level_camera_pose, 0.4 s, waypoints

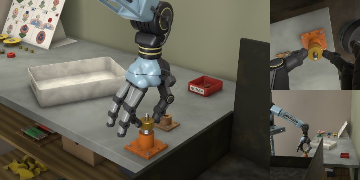R 29 507 980, -4 100 -2, -87 -4 -50, 34, tips 0 -29 175, 30 94 177, 0 28 177, -30 95 176. Camera 603, 0 40 92, 100 1 0
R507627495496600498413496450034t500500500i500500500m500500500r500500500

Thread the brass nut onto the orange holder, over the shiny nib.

R507627495496600498413496450019t500518494m500472490r500501500
